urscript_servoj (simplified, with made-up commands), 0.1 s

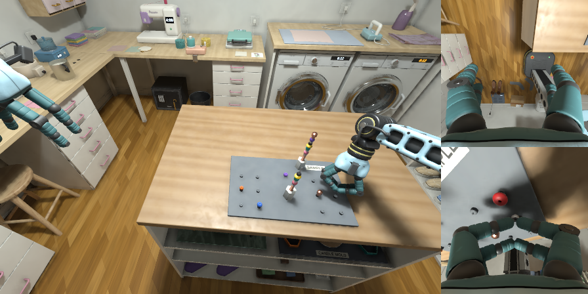R joints 84 49 -103 67 -71 88 -45, 486 -324 32, -32 18 -93, -50 -87 0, 2, tips 19 -8 109, 19 10 110, -19 6 108, -19 -6 108. L joints 3 116 18 108 121 -100 114, 375 380 323, 0 0 -100, 0 -100 0, 112, tips 19 66 131, 19 -66 131, -19 -66 131, -19 66 131. Torso joints 723. Base. Camera 134 7 565, 69 6 -72, 9 -100 0
right: servoj([1.4699, 0.8559, -1.7906, 1.1619, -1.2374, 1.5394, -0.7934])
right: rq_move(250)
right: set_thumb([0.019, -0.008, 0.109])
right: set_index([0.019, 0.010, 0.110])
right: set_middle([-0.019, 0.006, 0.108])
right: set_ring([-0.019, -0.006, 0.108])
left: servoj([0.0479, 2.0173, 0.3061, 1.8856, 2.1133, -1.7388, 1.9919])
left: rq_move(0)
left: set_thumb([0.019, 0.066, 0.131])
left: set_index([0.019, -0.066, 0.131])
left: set_middle([-0.019, -0.066, 0.131])
left: set_ring([-0.019, 0.066, 0.131])
set_torso([0.723])
set_base([0.000, 0.000, 0.0000])

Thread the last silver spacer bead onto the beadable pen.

right: servoj([1.4735, 0.8589, -1.7898, 1.1666, -1.2366, 1.5437, -0.7908])
right: rq_move(254)
right: set_thumb([0.019, -0.005, 0.107])
right: set_index([0.019, 0.005, 0.106])
right: set_middle([-0.019, 0.004, 0.106])
right: set_ring([-0.019, -0.004, 0.107])
set_base([0.000, 0.000, 0.0001])
